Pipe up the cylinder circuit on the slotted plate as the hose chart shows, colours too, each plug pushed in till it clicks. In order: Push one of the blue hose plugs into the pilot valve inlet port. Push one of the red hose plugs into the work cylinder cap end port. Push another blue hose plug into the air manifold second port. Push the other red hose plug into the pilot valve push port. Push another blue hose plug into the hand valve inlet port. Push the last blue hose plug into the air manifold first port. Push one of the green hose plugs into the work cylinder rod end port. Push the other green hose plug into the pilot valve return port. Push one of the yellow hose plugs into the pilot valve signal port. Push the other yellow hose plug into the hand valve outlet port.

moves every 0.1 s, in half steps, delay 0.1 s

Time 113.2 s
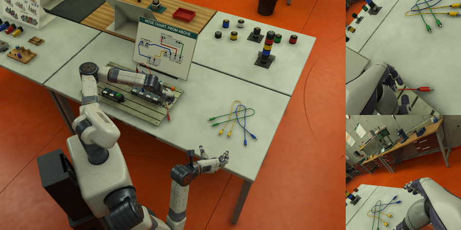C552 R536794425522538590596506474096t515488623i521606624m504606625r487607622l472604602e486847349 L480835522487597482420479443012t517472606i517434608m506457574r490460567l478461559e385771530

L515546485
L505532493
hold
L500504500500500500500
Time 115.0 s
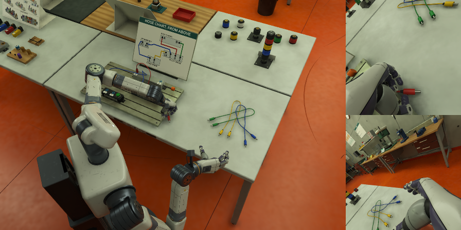C552 R536794425522538590596506474096t515488623i521606624m504606625r487607622l472604602e487847349 L481849518488597481421479443012t517472606i517434608m506457574r490460567l478461559e389774531

L497518497
hold
L500504500
hold
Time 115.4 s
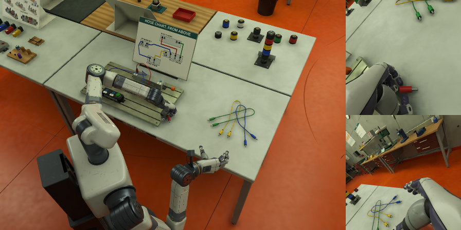C552 R536794425522538590596506474096t515488623i521606624m504606625r487607622l472604602e487847349 L480852518488597481421479443012t517472606i517434608m506457574r490460566l478461559e389775531

hold
Lt500495500i500505500
hold
Li500505500
Li501505500
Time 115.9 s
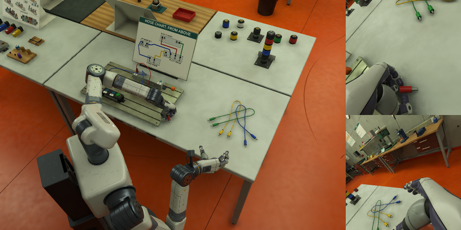C552 R536794425522538590596506474096t515488623i521606624m504606625r487607622l472604602e487847349 L480852518488598481421479443006t518469606i518438608m506457574r490460566l478461559e389775531

Lt500498500i501505500
Lt500501500i500501500
Lt501495497i501507497m500500498r500500499l501500499
Lt501487494i502513493m500500497r500500497l501500497
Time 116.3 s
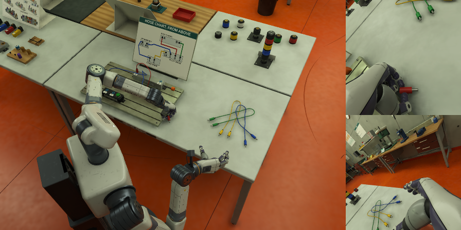C552 R536794425522538590596506474096t515488623i521606624m504606625r487607622l472604602e487847349 L481852518488598481421479443005t517468607i518440608m506457574r490460566l478461559e389775531

Lt502483491i503516490m500500497
Lt502483491i503515491m500500497r500500497l500500497
Lt501487493i502511494m500500497r500500497l500500498
Lt501488494m500500497r500500497l501499498
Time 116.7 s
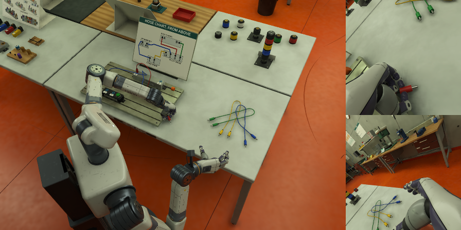C552 R536794425522538590596506474096t515488623i521606624m504606625r487607622l472604602e487847349 L480852518488597481421479443001t518466606i519443607m507457570r490460563l479461556e389775531

Lm500500497r500500497l501499498
Lm500500497r500500497l500499498
hold
Li502511494m500500497r500499498l500500498
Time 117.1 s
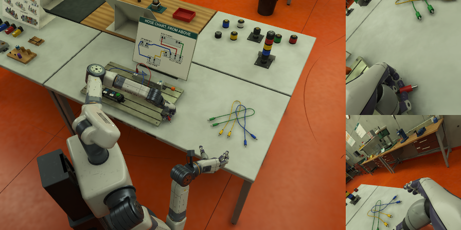C552 R536794425522538590596506474096t515488623i521606624m504606625r487607622l472604602e487847349 L480852518488597481421479443001t518466607i519443607m507456567r490460559l479459553e389775531

Lt500493496i501507497m500500497r500499498l500499498
hold
Lm500499498r499499499
hold
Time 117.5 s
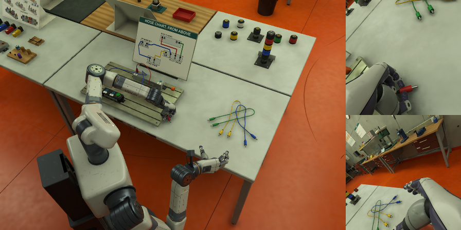C552 R536794425522538590596506474096t515488623i521606624m504606625r487607622l472604602e487847349 L480852518488597481421479443001t518466606i519443607m507456563r491459557l478459551e389775531

L500486500502500501500
L497462501504500502500t500492496m500499500r500498499
L496442505510504502500
L494434508521506507500
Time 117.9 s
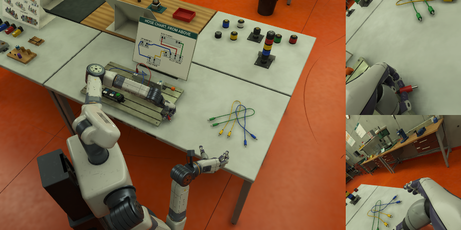C552 R536794425522538590596506474096t515488623i521606624m504606625r487607622l472604602e487847349 L480848518487598483421479443002t518466606i518443608m507455562r490458556l478458551e388773531

L493430512530510510500
L490428513533512514500t501491495i502509495
L486428518535512514500t501489494i502511494
Re502500501 L484430524538512513500t501487493i503512493e506480500
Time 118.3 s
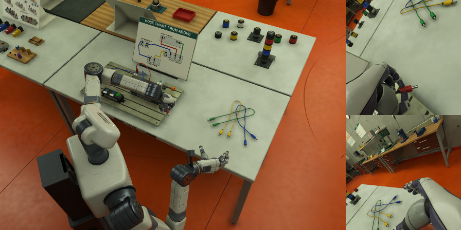C552 R536794425522538590596506474096t515488623i521606624m504606625r487607622l472604602e487847349 L478834521480598503418485445002t518466606i519443608m507455563r490457556l478458551e388771531

L480434528538512513500t501485492i503513492
L478438532538512513500t501484491i503515491
L474444537538512513500t501482489i503516489
L470450542538512513500
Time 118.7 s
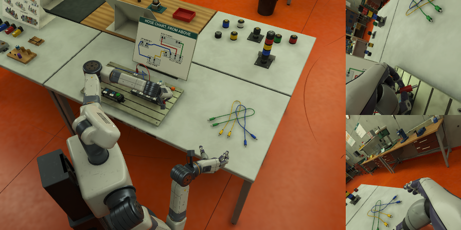C552 R536794425522538590596506474096t515488623i521606624m504606625r487607622l472604602e487847349 L474821528473592530415492448002t519466606i519444607m507455563r490457556l478458551e387768531

L463458548538512513500t501483491i503515491
L461468553537512515500t501486492i502514492
L459480557538512513500t500490495i501510495m500500499l500499499
L458492561538512513500t501491496i502509496
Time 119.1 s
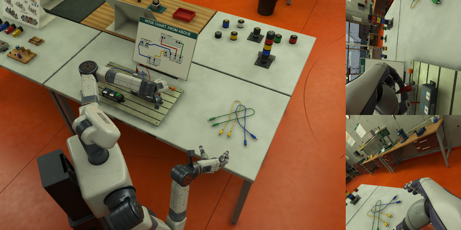C552 R536794425522538590596506474096t515488623i521606624m504606625r487607622l472604602e487847349 L466812539469578555411496454002t518466606i519444608m507455563r490457556l478458551e380769529

L457504558538512513500
L458514556538512513500i502509495m500500501
L462522549534510512500
L470528542529510510500
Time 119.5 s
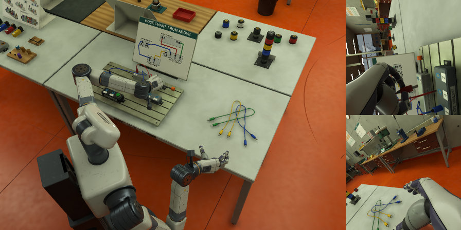C552 R536794425522538590596506474096t515488623i521606624m504606625r487607622l472604602e487847349 L458813551468558575408499461002t518466607i519444608m507455562r490457556l478457550e371771526

L476538533521508507500
L480548528515504506500
L485552520509502504500
L494546510
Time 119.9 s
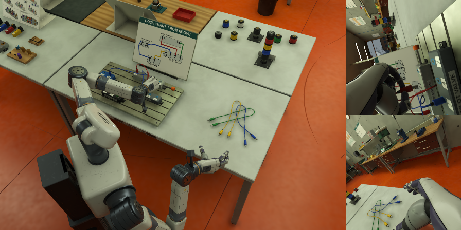C552 R536794425522538590596506474096t515488623i521606624m504606625r487607622l472604602e487847349 L453820558468546583406499465002t518466607i519444608m507455563r490457556l478457550e368772525

L497532503
L500514500
hold
hold
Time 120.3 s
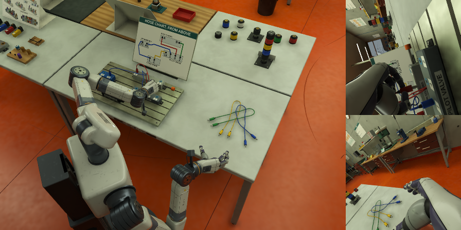C552 R536794425522538590596506474096t515488623i521606624m504606625r487607622l472604602e487847349 L453825559469545584406500465002t518466607i519444608m507455563r490457556l478457550e369772525

L500502500
L501508498503500499500
L501516498505500498500
L503518499508500497500
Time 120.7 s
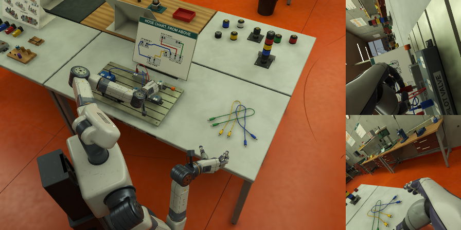C552 R536794425522538590596506474096t515488623i521606624m504606625r487607622l472604602e487847349 L453827559469544584406501465002t518466607i519444608m507455563r490457556l478457550e370773526

L503518499
L501514498505500498500
L500510500
L500508500
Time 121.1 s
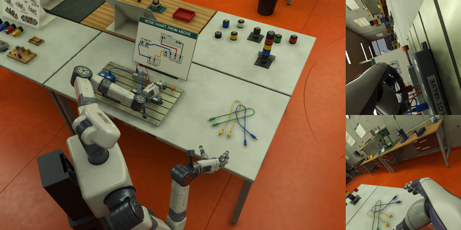C552 R536794425522538590596506474096t515488623i521606624m504606625r487607622l472604602e487847349 L453829559470541586406504465002t518466607i519444608m507455563r490457556l478457550e372773527

L500510500
L500512500
L498512499502500501500
L497508497
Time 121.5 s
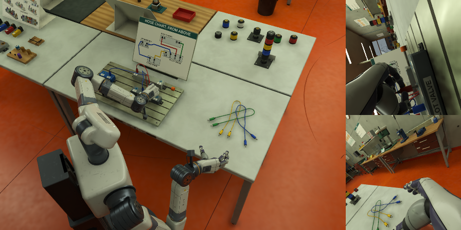C552 R536794425522538590596506474096t515488623i521606624m504606625r487607622l472604602e487847349 L453831559470541586406504465002t518466607i519444608m507455563r490457556l478457550e373774527

L496506494
L498508495t501489494i502511493l500501501
L499510497t501487493i502512492
Lt502486492i501514490
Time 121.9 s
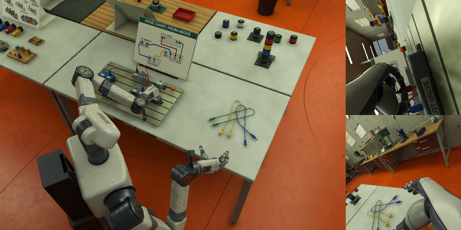C552 R536794425522538590596506474096t515488623i521606624m504606625r487607622l472604602e487847349 L453832558470540586406504466002t517466606i523443609m507455563r490457556l478458551e374774527

Lt503484491i500517488
L497504501t504483491i503518488
Lt504482490
hold
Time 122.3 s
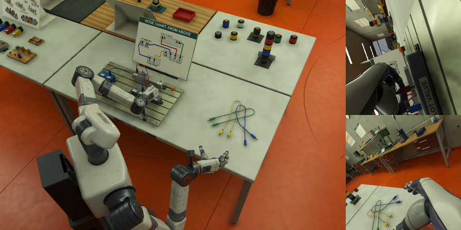C552 R536794425522538590596506474096t515488623i521606624m504606625r487607622l472604602e487847349 L452833558470540586406504465001t517466606i518444608m507455563r490457556l478458551e373774527

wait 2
Lt505475484i506523481
L499506502501500498500t506473482i507525479
L498510504502500496500t506472481i507526478
L497516503502500494500
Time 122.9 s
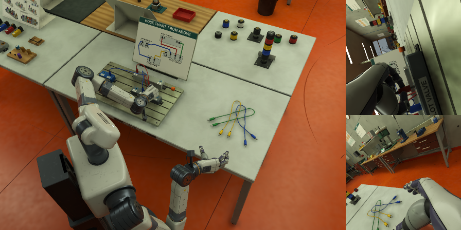C552 R536794425522538590596506474096t515488623i521606624m504606625r487607622l472604602e487847349 L452833558470540587406505466001t517465606i518443608m507455563r490457556l478458551e373774527

L497522503500500494500
L497524503501500492500
L495528502501500492500i507526477
L495532502502500494500
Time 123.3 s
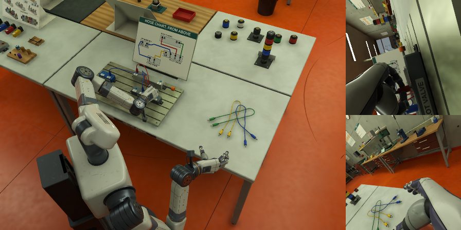C552 R536794425522538590596506474096t515488623i521606624m504606625r487607622l472604602e487847349 L452835558473540587407511466000t515464606i518443608m507455563r490457556l478458551e374774527

L495534502502500496500t506473481i506526479
L494528504501500498500
L492528503498500499500
L494522504
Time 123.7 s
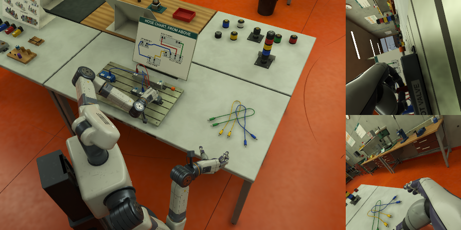C552 R536794425522538590596506474096t515488623i521606624m504606625r487607622l472604602e487847349 L452836558474540588407515466000t512463605i518441608m507455563r490457556l478458551e374775527

L498508504497500507500
L506494502495500513500
L506492502495500511500
hold
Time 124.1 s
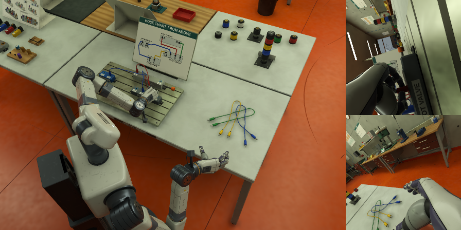C552 R536794426522538590596505474096t515488623i521606624m504606625r487607622l472604602e487847349 L452836558472541587407509465000t514463606i519442608m507455563r490457556l478458551e374775527

hold
hold
Lt504486492i503516491
Lt499500500i500501500
L502496501t500502500i500498500
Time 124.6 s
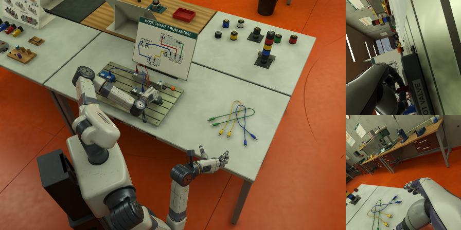C552 R536794425522538590596506474096t515488623i521606624m504606625r487607622l472604602e487847349 L452836558472541587406509466001t514464606i518442609m507455563r490457556l478458551e374775527

Lt500503500i500495500
Lt501508500i499491499m500501503r500501502l500500501
Lt502509501i499492499m500501506r500503503l501503503
Lt502505500i499496499r500501505l500501504
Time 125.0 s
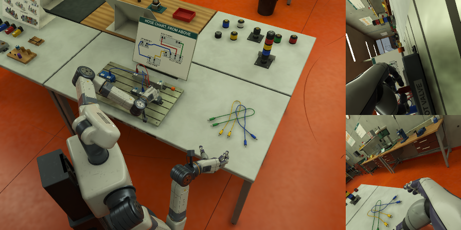C552 R536794425522538590596506474096t515488623i521606624m504606625r487607622l472604602e487847349 L452835558472541587406509466012t515472607i518434608m507456566r490458558l478459552e374775527

Lt502500500m500500506r500501503l501502504
Li500501500m500500505r500500502l501500505
L500498500m500501505r500499504
L504490491r500500504
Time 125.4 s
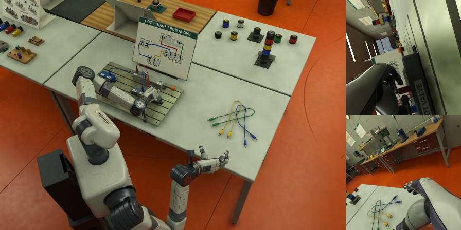C552 R536794425522538590596506474096t515488623i521606624m504606625r487607622l472604602e487847349 L452835558472541587407509466013t517473607i517434608m507456573r490459562l479461558e374775527

L511474474r500500502l500500502
L519454458r500500502
L529438451496502500500r500501501
L536434454487502499500
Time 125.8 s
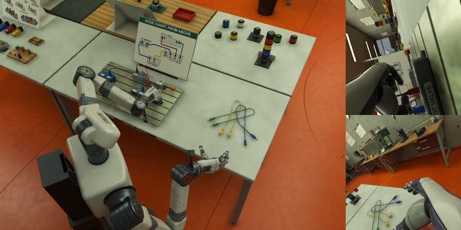C552 R536794425522538590596506474096t515488623i521606624m504606625r487607622l472604602e487847349 L456827551472542587406509466012t517472607i517434608m507457574r490459565l478461560e375774528

Re499500502 L542438461477504497500r500501501e511482505
L541450469472504495500
L541460474472506495500
L535472478476504496500
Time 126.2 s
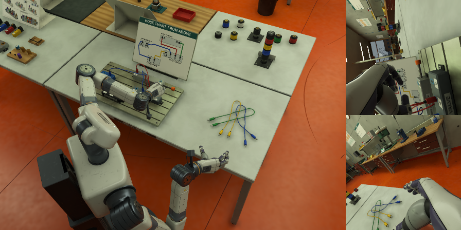C552 R536794425522538590596505474096t515488623i521606624m504606625r487607622l472604602e487847349 L464817544476556579406505467012t517472607i517434608m507457574r490460566l478461560e378771528

L530480484480504496500
L519488491488502497500
L508494497494502500500
hold
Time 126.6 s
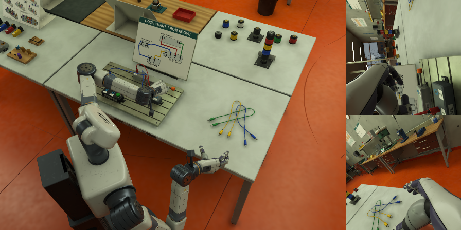C552 R536794425522538590596506474096t515488623i521606624m504606625r487607622l472604602e487847349 L468815541478564574405504469012t517472607i517434608m507457574r490460566l478461560e380770529

L500500500
hold
L502500501 B501500500
B505494500
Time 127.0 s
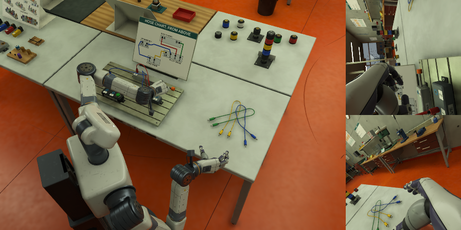C552 R536794425522538590596506474096t515488623i521606624m504606625r487607622l472604602e487847350 L468815541478564574405503469012t517472607i517434608m507457574r490460566l478461560e380770529

B511484500
B520472500
B527462500
B533453500
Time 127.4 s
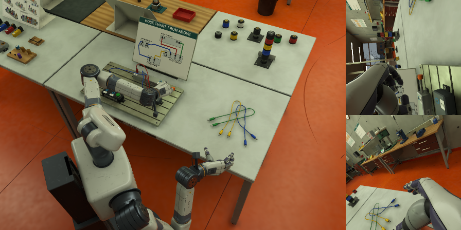C552 R546794420522538590596505474096t515488623i521606624m504606625r487607622l472604602e497847344 L479815536479564574405504469012t517472607i517434608m507457574r490460566l478461560e390770523

R504502500 B536448500
B537447500
B536450500
B533454500
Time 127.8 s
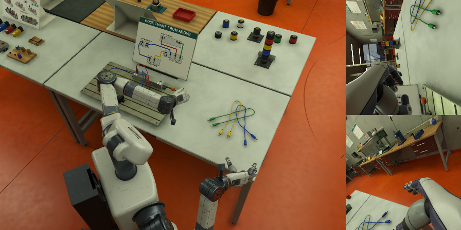C552 R570794406522538590596506474096t515488623i521606624m504606625r487607622l472604602e520847331 L502814522478564574405503469012t517472607i517434608m507457574r490460566l478461560e413770510

B527462500
B521471500
B512482500
hold
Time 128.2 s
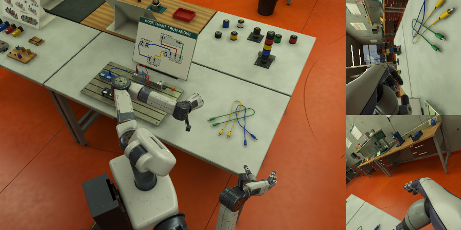C552 R584794399522538590596506474096t515488623i521606624m504606625r487607622l472604602e534847323 L517815514478564574405503469012t517472607i517434608m507457574r490460566l478461560e427770502

hold
hold
hold
hold
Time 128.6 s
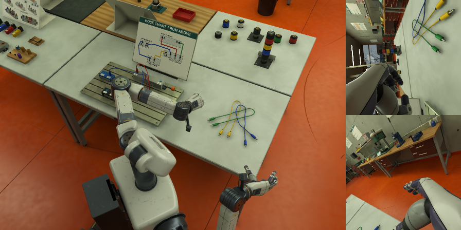C552 R583794399522538590596505474096t515488623i521606624m504606625r487607622l472604602e534847323 L515815515478564574405504469012t517472607i517434608m507457574r490460566l478461560e427770502

hold
hold
hold
L519500491496500500500
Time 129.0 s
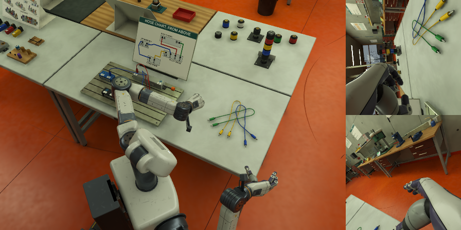C552 R583794399522538590596505474096t515488623i521606624m504606625r487607622l472604602e534847323 L516815515478564574405503469012t517472607i517434608m507457574r490460566l478461560e427770502

L541500480490502498500
L556500473480504496500
L562500471470506494500
L564500470464506494500
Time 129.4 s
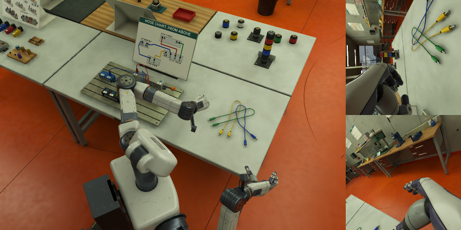C552 R584794399522538590596506474096t515488623i521606624m504606625r487607622l472604602e534847323 L525815510481573566404502471012t517472607i517434608m507457574r490460566l478461560e435769504

L567502469461508495500
L569504468461508495500
L569506468462508493500
L567508469460506492500
